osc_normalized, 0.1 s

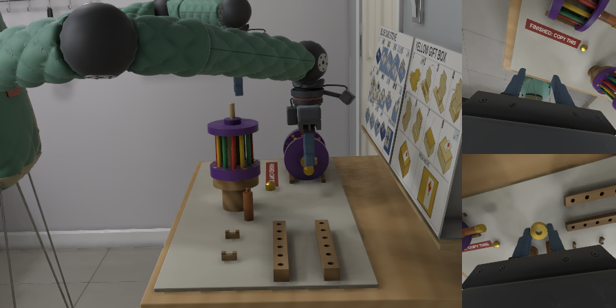R 849 -281 144, 0 0 -100, -10 -100 0, 32. L 720 111 240, 0 0 -100, 0 -100 0, 53. Camera 646 -1591 509, 2 97 -26, 100 -4 -5

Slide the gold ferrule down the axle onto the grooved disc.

[-0.072, 0.037, 0.117, 0.000, 0.000, 0.000, 0.60, 0.000, -0.001, 0.000, 0.000, 0.000, 0.000, 0.04]
